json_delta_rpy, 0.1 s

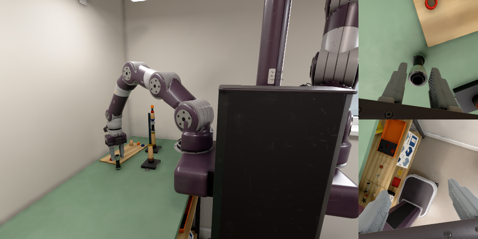R 286 -193 288, 24 36 -90, 51 -84 -20, 94. L 266 615 71, -1 0 -100, 77 -63 -1, 37. Base. Camera -539 104 504, 94 21 -25, 22 -98 0

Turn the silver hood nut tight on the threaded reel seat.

{"left": {"position": {"x": 0.1, "y": 0.0, "z": -1.0}, "grip": 0.20}}
